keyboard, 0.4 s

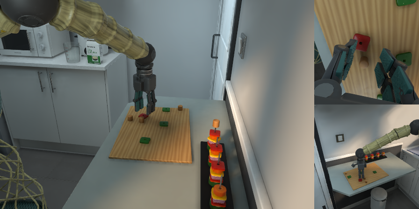R -49 461 941, 0 100 0, 85 0 -52, 46. Camera 525, 0 43 90, 100 -1 0

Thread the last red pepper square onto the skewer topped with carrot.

> a7 f3 w16 q1
